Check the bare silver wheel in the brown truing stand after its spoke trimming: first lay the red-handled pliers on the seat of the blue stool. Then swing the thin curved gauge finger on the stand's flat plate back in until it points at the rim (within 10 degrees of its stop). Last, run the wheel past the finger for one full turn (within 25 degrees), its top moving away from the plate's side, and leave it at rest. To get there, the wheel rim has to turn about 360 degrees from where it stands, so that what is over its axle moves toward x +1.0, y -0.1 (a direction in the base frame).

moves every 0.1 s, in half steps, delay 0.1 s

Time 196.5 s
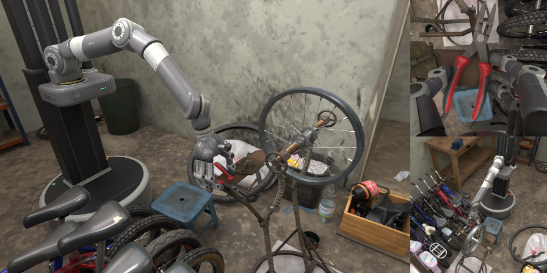C527 R505641435524596487428509431096t500434675i530527678m500553678r470533678e427522502

Rt500505501i500501500r500499500
Rt500517501i500495499m500494500r500494499
Rt500529499i500489496m500488499r500488497
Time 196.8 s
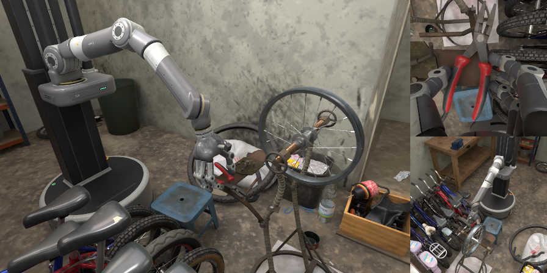C527 R505641435524596487428509431092t500437676i530527678m500553678r470533678e427522502

Rt500536496i500483494m500483499r500483495
Rt500528496i500483494r500483495
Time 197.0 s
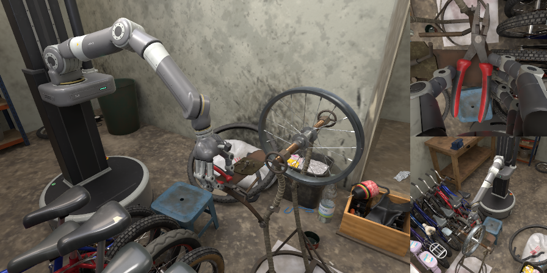C527 R504641435524596487428509431068t500452676i530521677m500543677r470530678e427522502

Rt500527494i500479494m500485498r500474493
R502500502t500525494i500478495m500487498r500473493
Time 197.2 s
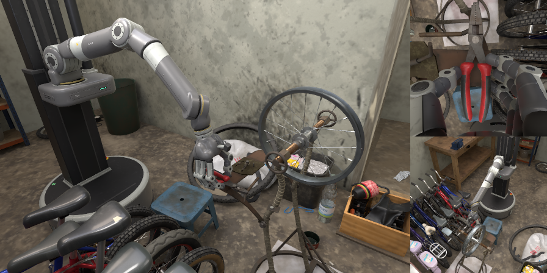C527 R504641435525596487428509431058t500456675i530521676m500537677r470530678e427522502

Ri500477494r500473493
Ri500476492m500495499r500474492
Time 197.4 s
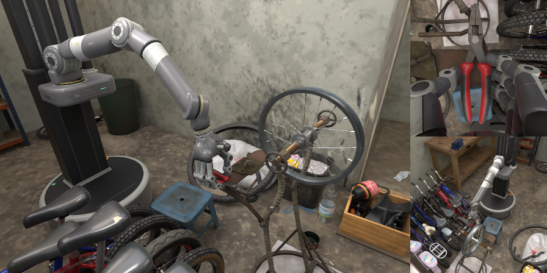C527 R504641435524596487428509431051t500456675i530519678m500531676r470526678e427522501

R505494505t500526494
R505484505
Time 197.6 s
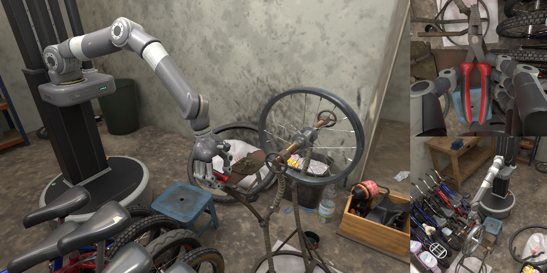C527 R504641435524596487428509431051t500456675i530519678m500530676r470526679e427522501

R507470506
R507454506
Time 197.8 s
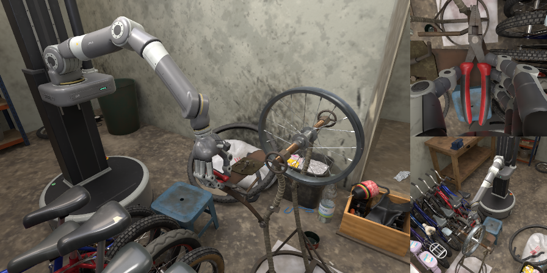C527 R503640435524596487428508431051t500456675i530519678m500530676r470525679e427521502

R505452503
R502460500i500475490m500495499r500488496
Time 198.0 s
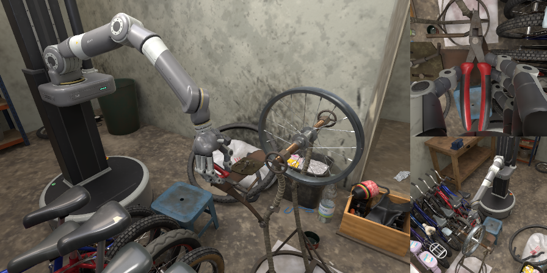C527 R505635436524596487428509431048t500458675i530520679m500530676r470512674e426518503

R500472500t500528492i500467487m500490498r500497501
R500484500
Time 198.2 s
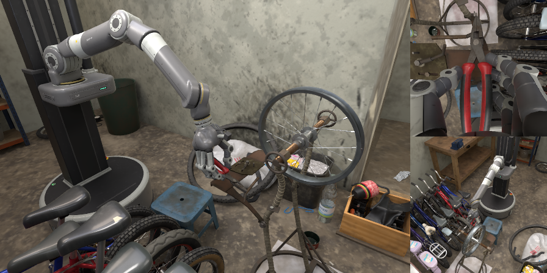C527 R505630436524596487428509431047t500458675i530520679m500529676r470509674e426515504

hold
R500498500
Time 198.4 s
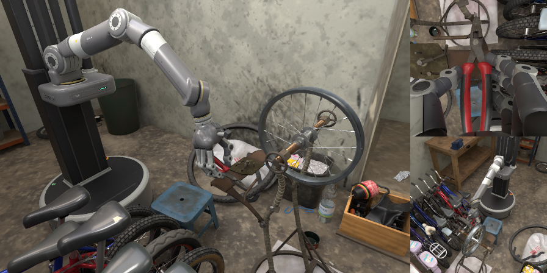C527 R505630436524596487428509431047t500458675i530519680m500528676r470510675e426515504

hold
R492496509500498500500
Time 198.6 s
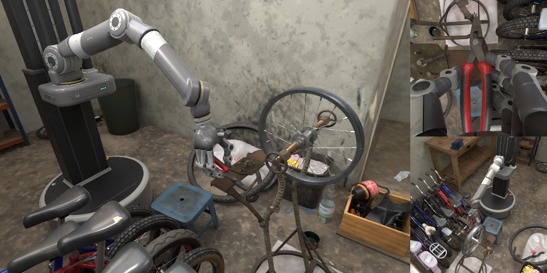C527 R505630436524596487428509431047t500458675i530519680m500528676r470510675e426515504

R478494524500496500500
R462488545498492500500
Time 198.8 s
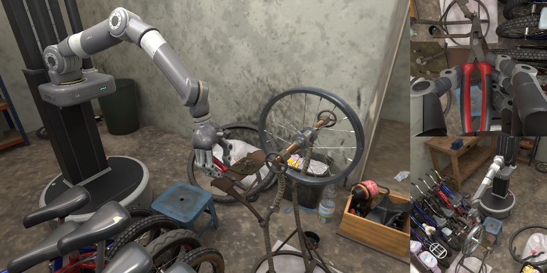C527 R503630437524596487429509431047t500458675i530519680m500528676r470510675e426514504

R448486562496490499500
R437486574496488499500
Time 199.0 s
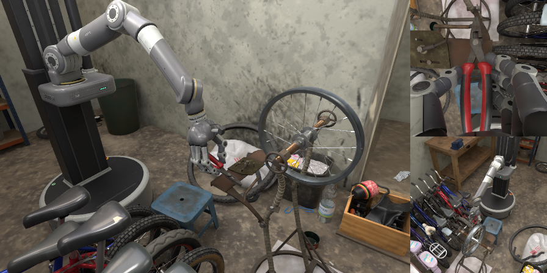C527 R499629443525596487431508428047t500458675i530519680m500528676r470510675e424507507

R431490583496486499500i500467485r500497500
R426500586496486499500
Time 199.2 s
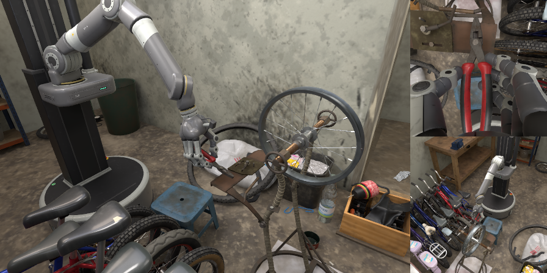C527 R489628454528595486436507424047t500458675i530519680m500528676r470510676e418493512

R428512589496486499500
R432528588496484501500
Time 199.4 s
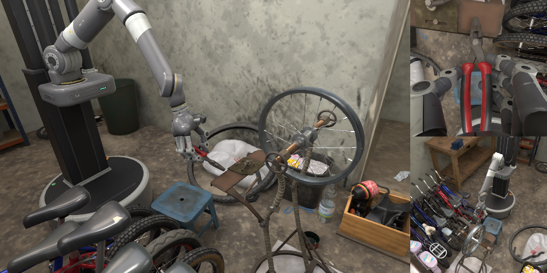C527 R483628461529595485439506421047t500458675i530519680m500528676r470511676e416489513

R437542585496478501500
R442556582495472503500
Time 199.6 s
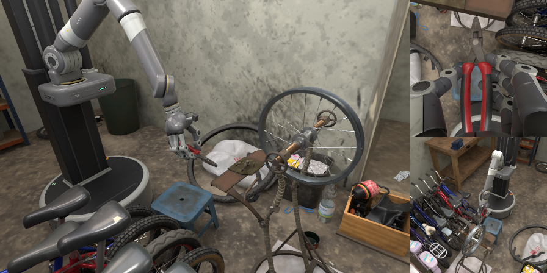C527 R474634473530594485447504415047t500458675i530519680m500528676r470511677e411484511

R448568573493468503500
R456582572494466501500
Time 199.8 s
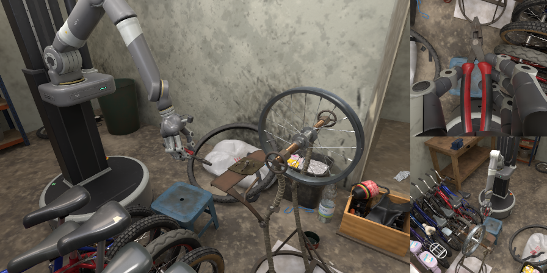C527 R469641481531594486458501409047t500458675i530519680m500528676r470511677e410486505

R463590566494468501500e517562442
R467594560494470501500e531574462
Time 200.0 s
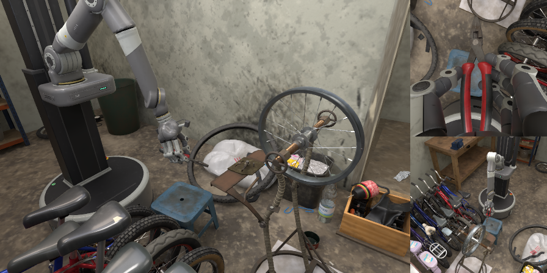C527 R465649487532594487467498406047t500458675i530519680m500528676r470511677e410489500

R469596559494468501500e534584466
R473598547494472501500i500466484r500497499
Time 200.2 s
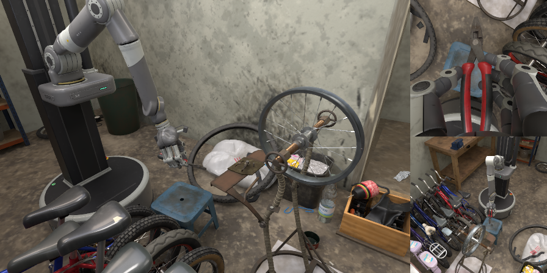C527 R462659494534593488478495403047t500458675i530519680m500528676r470511677e414497496

R477598538496478501500
R482598529498486502500
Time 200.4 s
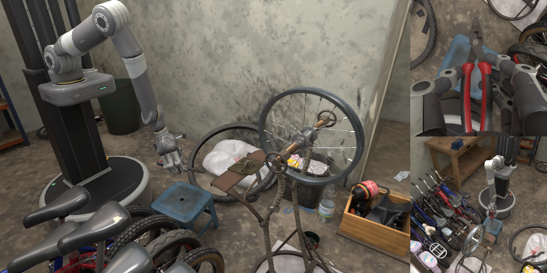C527 R459670499535593489488493401047t500458675i530519680m500528676r470511677e418507494

R485598521500494500500
R491598514
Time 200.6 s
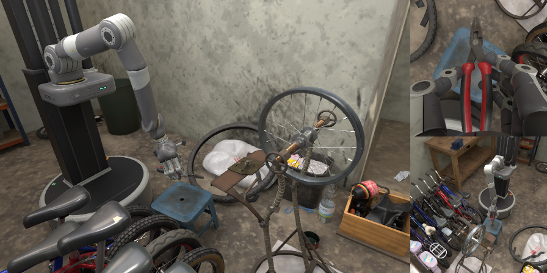C527 R457684502535593490493492401047t500458675i530519680m500528676r470511677e422523491

R494594507r500498500
R495580503
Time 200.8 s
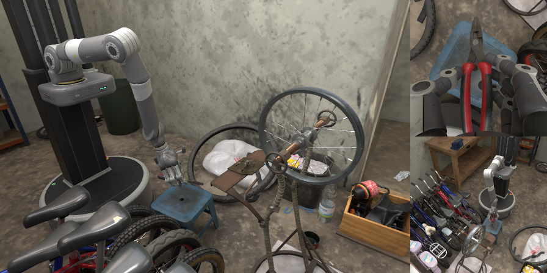C527 R457695503535593490493492401047t500458675i530519680m500528676r470511677e424534490

R496558501
R498534500
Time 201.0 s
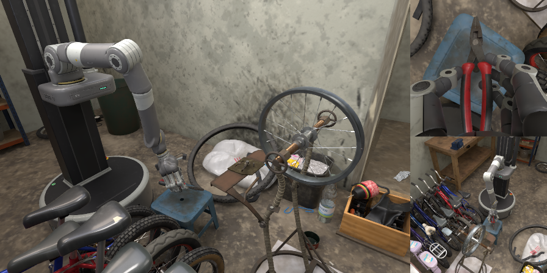C527 R457701504535593490493493401047t500458675i530519680m500528676r470511677e424539490

R500512498
hold
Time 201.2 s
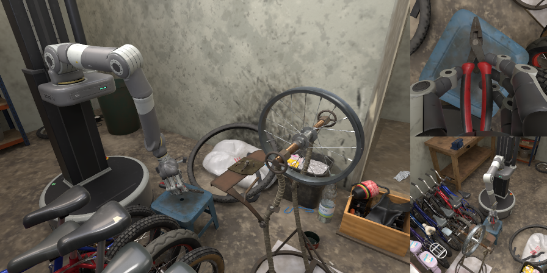C527 R457704504535593490493493401047t500458675i530519680m500528676r470511677e424544490

hold
hold
R500516502496500501500i500465483
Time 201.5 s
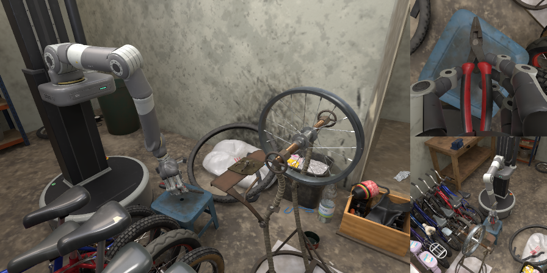C527 R457704503535593490493493401047t500458675i530519680m500528676r470511677e424543490

R500532502492502500500
R498532502492504500500
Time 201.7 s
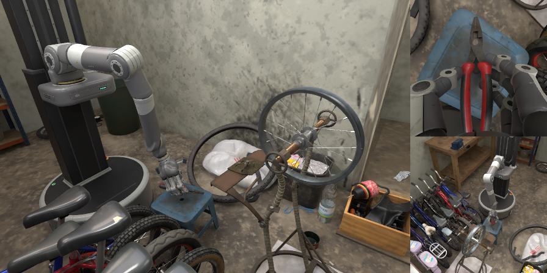C527 R457706503535593489493491401047t500458675i530519680m500528676r470511677e425545491

R498524502494502501500
R498520502
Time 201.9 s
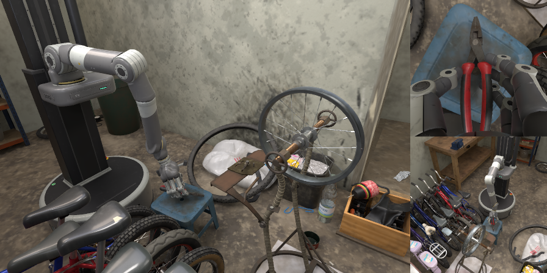C527 R457710503535593485491488401047t500458675i530519680m500528676r470511677e427550495

R500516500
R500508500
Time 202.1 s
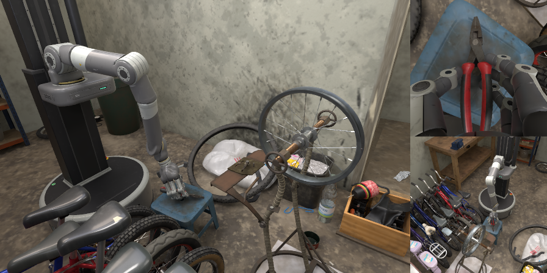C527 R457713504535592485491487401047t500458675i530519680m500528676r470512677e427552495

Ri500468485m500492498
hold
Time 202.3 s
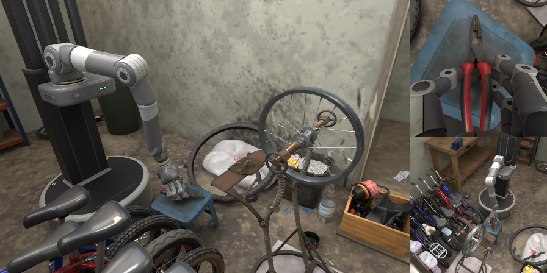C527 R457713504535592484491487401047t500458675i530519679m500528676r470512678e426553495

hold
R500500500500500502500t500515497i500483494m500496499r500499500
Rt500499500i500499500m500500499r500499500
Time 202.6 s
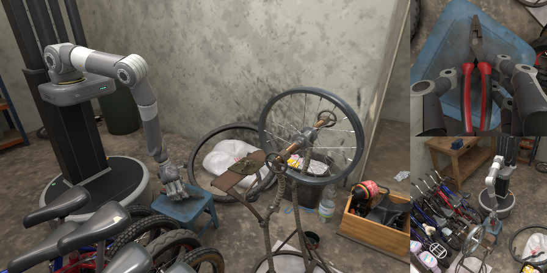C527 R457713504535592484491487401047t500458675i530519679m500528676r470512678e426553495

Rt500499500i500501500m500502500r500501500
Rt500498500i500503500m500503500r500503500
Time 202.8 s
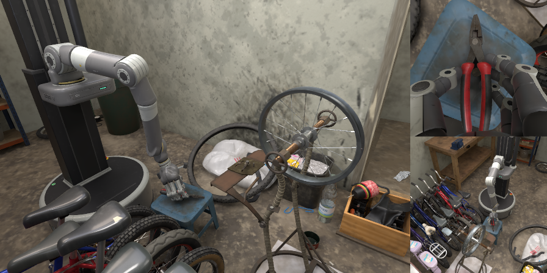C527 R457713504535592484491487401048t500456675i530519680m500528676r470512678e426553495

Rt500497500i500505500m500504501r500505500
R500500500500500500500t500492500i500512499m500509501r500513500
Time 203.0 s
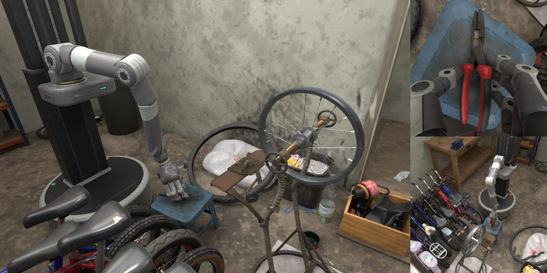C527 R457713504535592484491487401050t500456675i530520680m500529676r470513678e427553496

Rt500483500i500521498m500517501r500525499
Rt500477500i500530499m500524501r500539499
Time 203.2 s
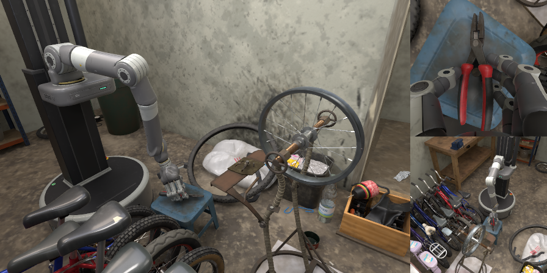C527 R457713504535592484491487401056t500453675i530524679m500532677r470518678e427553496

Rt500483500i500526499m500520501r500545496
Rt500489500m500511500r500531497
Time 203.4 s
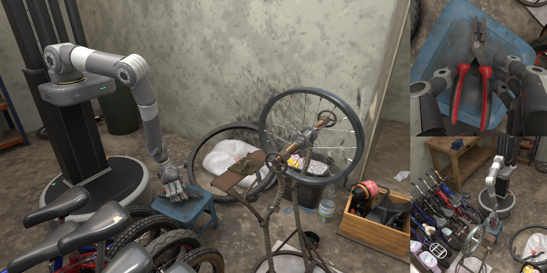C527 R457713504535592484491487401080t500442676i530540679m500545678r470538678e427553496

Rt500499500m500504500r500508500
Rt500503500r500494502
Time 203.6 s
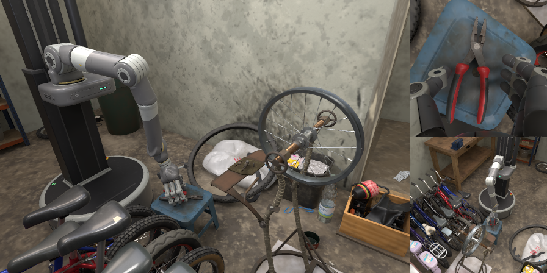C527 R457713504535592484491487401099t500433676i530554678m500555678r470563676e427553496

Rt500506500r500491502
Rt500507500
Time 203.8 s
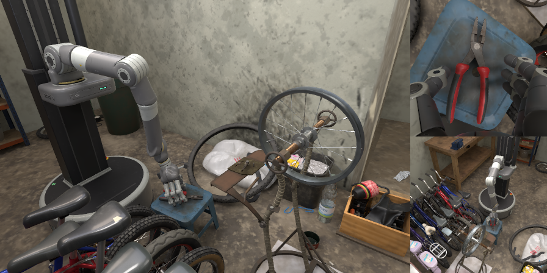C527 R457713504535592484491487401099t500433676i530556678m500556678r470562677e427553496

Rt500506500
hold
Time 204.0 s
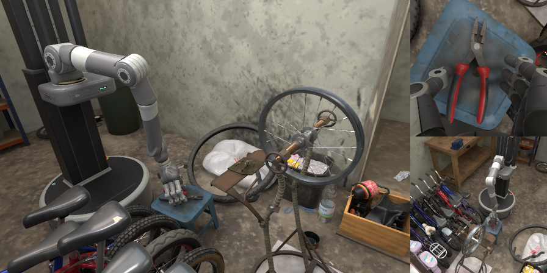C527 R457713504535592484491487401095t500438676i530556678m500556678r470558678e427553496

hold
R500478500
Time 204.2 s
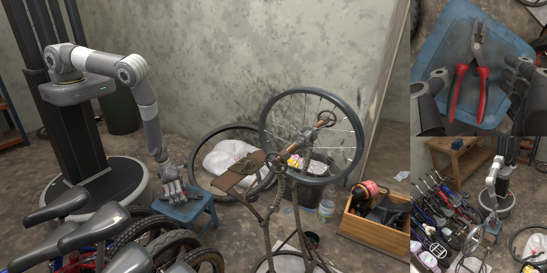C527 R457713504535592484491487401092t500440676i530556678m500556678r470557678e427553496

R500452500
R500426498
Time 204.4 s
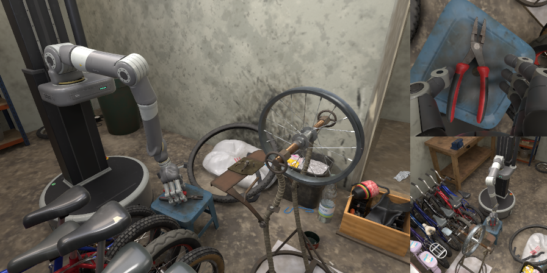C527 R457712504535592484491487401092t500441676i530556678m500556678r470557678e427551496

R504410499
R511400496500496502500
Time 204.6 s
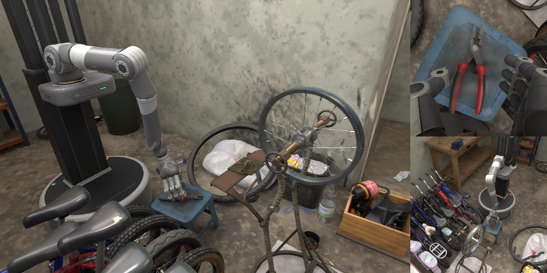C527 R457701503535592484491486401092t500441676i530556678m500556678r470557678e427538495

R518398492498488508500
R527406487494468519500
